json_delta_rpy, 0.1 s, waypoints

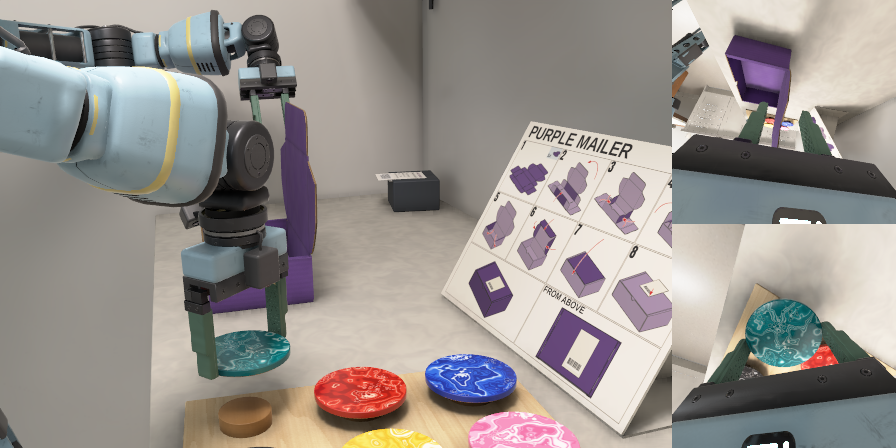R 367 -394 83, 0 0 -100, 82 57 0, 99. L 575 225 243, -8 -61 -79, 99 -13 0, 45. Base. Camera 242 -1061 397, 32 91 -26, 94 -34 -4

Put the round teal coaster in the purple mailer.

{"right": {"position": {"x": 20.3, "y": 67.8, "z": 17.1}, "rotation": {"roll": 0.2, "pitch": 0.0, "yaw": -0.4}, "grip": 0.83}, "left": {"position": {"x": 0.7, "y": 0.2, "z": -0.1}, "rotation": {"roll": 0.1, "pitch": -0.1, "yaw": 0.3}}, "base": {"forward": -0.1, "left": -0.5, "turn_left": 0.0}}
